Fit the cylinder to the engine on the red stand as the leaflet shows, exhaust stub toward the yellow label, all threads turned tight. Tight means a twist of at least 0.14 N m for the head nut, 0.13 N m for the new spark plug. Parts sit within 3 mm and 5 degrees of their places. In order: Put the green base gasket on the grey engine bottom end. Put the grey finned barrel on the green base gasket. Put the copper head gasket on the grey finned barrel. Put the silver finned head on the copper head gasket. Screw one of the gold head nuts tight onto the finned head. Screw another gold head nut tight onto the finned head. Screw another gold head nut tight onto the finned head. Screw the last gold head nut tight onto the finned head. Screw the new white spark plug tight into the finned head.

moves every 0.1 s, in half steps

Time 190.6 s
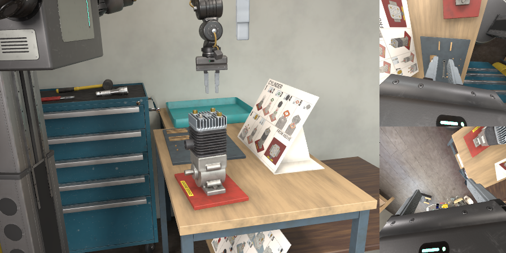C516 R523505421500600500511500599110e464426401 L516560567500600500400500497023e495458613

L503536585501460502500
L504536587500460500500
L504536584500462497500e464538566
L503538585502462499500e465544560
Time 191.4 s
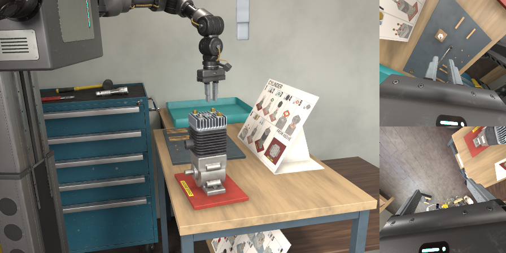C516 R523505421500600500511500599110e464426401 L517576603500600500418500443023e481473637

L504536584502462499500e466536537
L503536585500460500500
L502536588500460500500
L504536587500460500500
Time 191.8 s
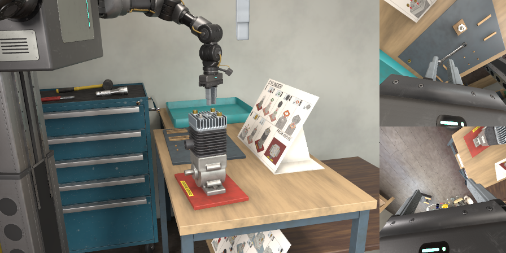C516 R523505421500600500511500599110e464426401 L518583619499600500434500425023e474479644

L505538585502462499500
L504538584502462499500
L504538584502462499500
L504540584502460499500
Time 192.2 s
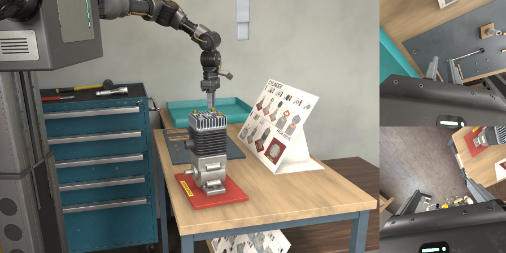C516 R523505421500600500511500599110e464426401 L519591637499600500458500409023e471484646

L503542582500460500500
L503544582499460498500
L504548581500460497500
L503552574502462499500
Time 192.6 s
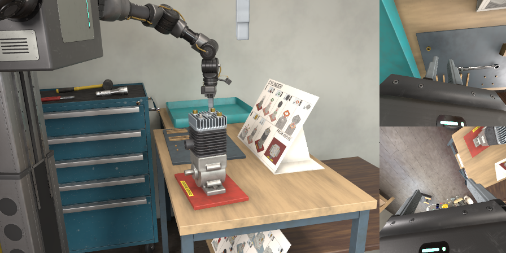C516 R523505421500600500511500599110e464426401 L519600654500600500485500401023e471492645

L504558568502462499500
L503558556502466499500
L502552536502474499500
L500538516500484500500
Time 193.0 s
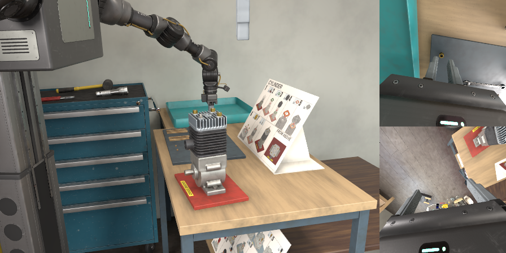C516 R523505421500600500511500599110e464426401 L520613666500600500511500401023e475506636

L501518504500492500500
hold
hold
hold
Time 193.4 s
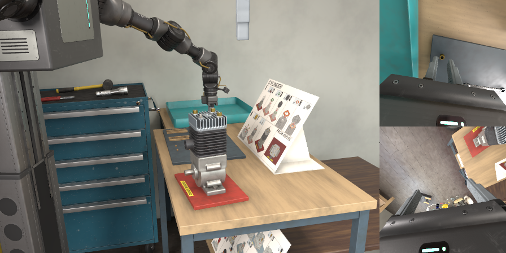C516 R523505421500600500511500599110e464426401 L520614666500600500513500401023e476510633

L497518500503496500500
L493536501503494500500
L493544498
L497536500500498500500
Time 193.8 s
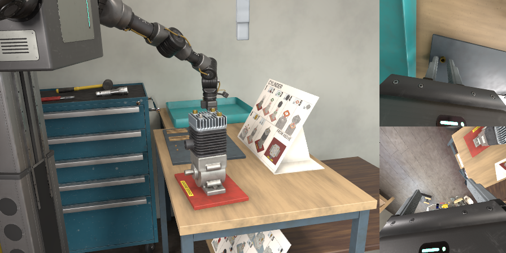C516 R523505421500600500511500599110e464426401 L519621666500600501516501401023e476516629

L500522500
hold
hold
hold
L500500500500500500496
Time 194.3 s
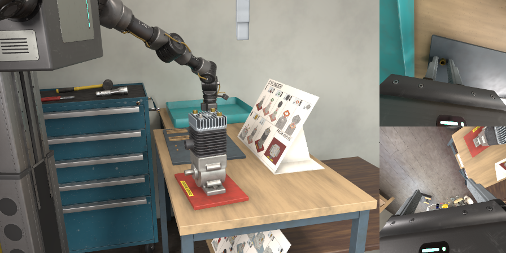C516 R523505421500600500511500599110e464426401 L519623666500600501516501401023e476522625

hold
hold
L499500498500500500496
hold
